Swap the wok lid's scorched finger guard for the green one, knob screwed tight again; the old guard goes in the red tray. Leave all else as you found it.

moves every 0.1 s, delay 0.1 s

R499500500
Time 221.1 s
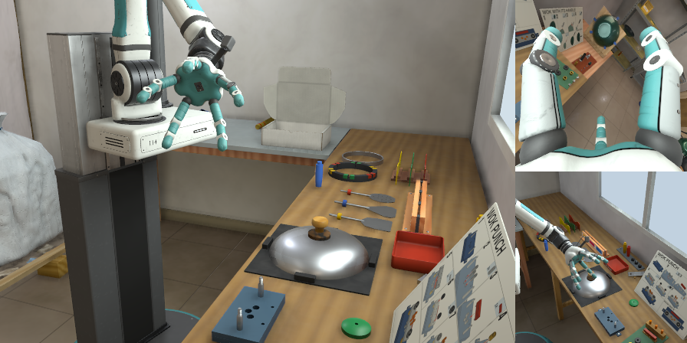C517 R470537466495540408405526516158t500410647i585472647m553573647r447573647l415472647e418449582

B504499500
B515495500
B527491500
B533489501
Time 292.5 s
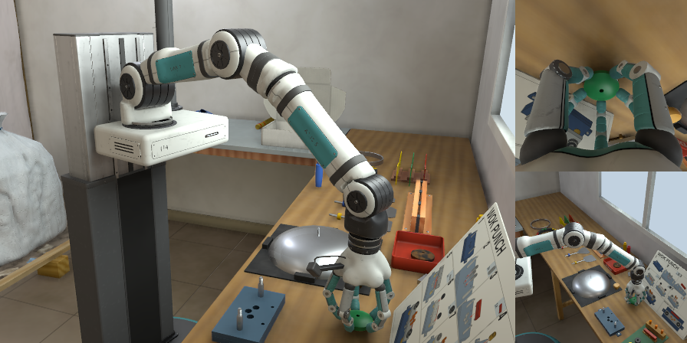C517 R550633452500600500563500578051t500467646i532490646m520528646r480527645l469490645e489513510

hold
hold
hold
R499489500
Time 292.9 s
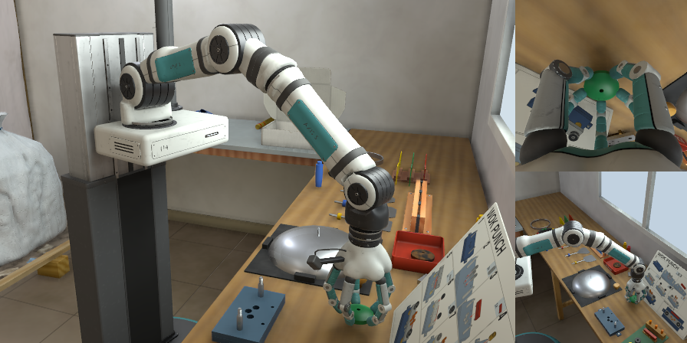C517 R550631452500600500563500578051t500467646i532490646m520528646r480527645l469490645e488511510

R499478500
R499469501
R498463503499499499500
R497457509497497497500
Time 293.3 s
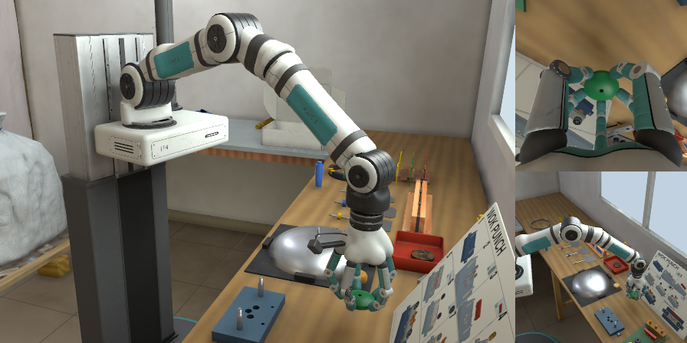C517 R550620452501600500563500578051t500467646i532490646m520528646r480527645l469490645e487506512

R497455516494495494500
R496459525491492491500l520507491
R494464533489489489500
R492470539489488489500
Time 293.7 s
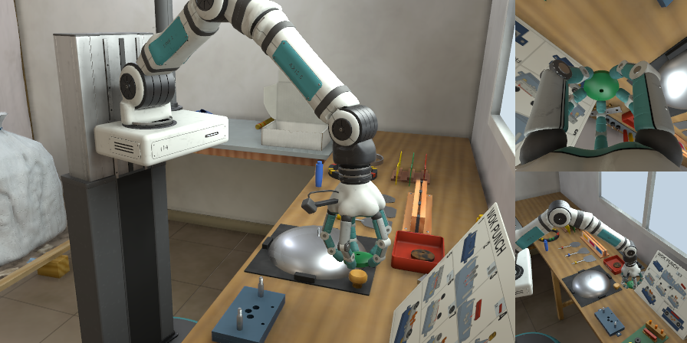C517 R549602460512599489555503584051t500467646i532490646m520528646r480527645l469490645e480485521

R492475543490487490500
R492483546492485493500
R492490548494485497500
R492495548496485500500
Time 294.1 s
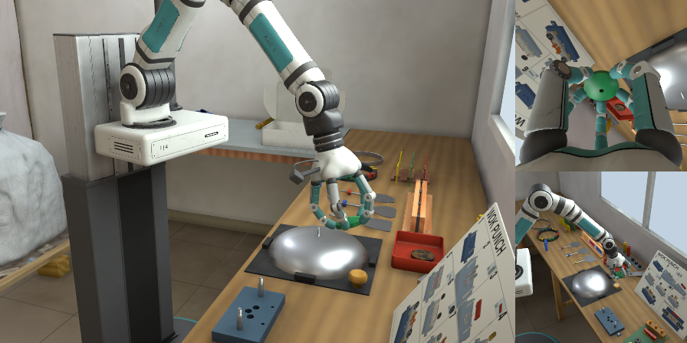C517 R546593480528594479536510593051t500467646i532490646m520528646r480527645l469490645e469467537

R492498549498485501500
R492502549499484503500
R492506548500483505500
R494511546502483509500
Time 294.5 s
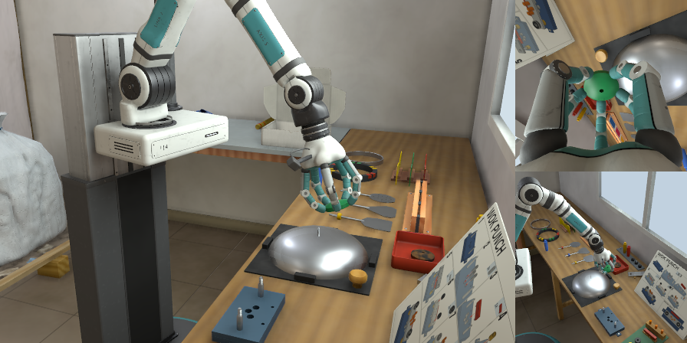C517 R544593502530594482513515598051t500467646i532490646m520528646r480527645l469490645e465460547

R494516544504484512500
R495521541506484515500
R495524537506485516500
R496525530505487514500
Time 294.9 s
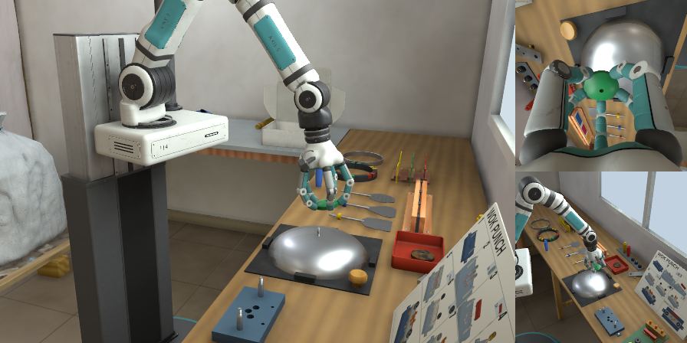C517 R542601521514599494486508599051t500467646i532490646m520528646r480527645l469490645e470462551

R496525522504490511500
R497524513503494507500
R498522506
R499517501
